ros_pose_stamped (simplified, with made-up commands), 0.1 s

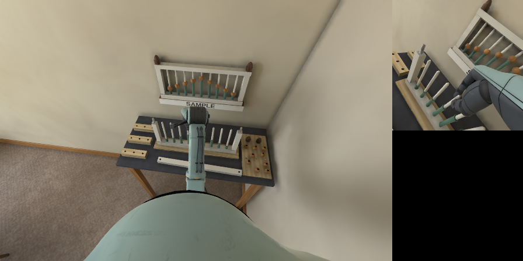R 648 -55 1014, 6 0 -100, 100 5 6, 0, tips 19 45 148, 22 69 150, 8 54 76, -13 52 67. Base. Head -9 53. Camera 104 -12 1687, 60 -10 -79, -16 -99 0
pose: {position: {x: 0.6484, y: -0.0552, z: 1.0138}, orientation: {x: 0.689, y: 0.724, z: 0.023, w: 0.020}}
gripper: {position: 0.0000}
thumb: {thumb_x: 0.0195, thumb_y: 0.0446, thumb_z: 0.1483}
index: {index_x: 0.0217, index_y: 0.0686, index_z: 0.1498}
middle: {middle_x: 0.0082, middle_y: 0.0544, middle_z: 0.0757}
ring: {ring_x: -0.0134, ring_y: 0.0520, ring_z: 0.0671}
base: {forward: 0.0000, left: 0.0000, turn_left: 0.000}
head: {pan: -0.160, tilt: 0.918}

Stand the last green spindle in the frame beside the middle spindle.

pose: {position: {x: 0.6485, y: -0.0552, z: 1.0105}, orientation: {x: 0.689, y: 0.724, z: 0.023, w: 0.021}}
gripper: {position: 0.0001}
thumb: {thumb_x: 0.0204, thumb_y: 0.0543, thumb_z: 0.1450}
index: {index_x: 0.0235, index_y: 0.0592, index_z: 0.1464}
middle: {middle_x: 0.0082, middle_y: 0.0544, middle_z: 0.0756}
ring: {ring_x: -0.0134, ring_y: 0.0521, ring_z: 0.0672}
base: {forward: -0.0001, left: 0.0000, turn_left: 0.000}
head: {pan: -0.159, tilt: 0.918}
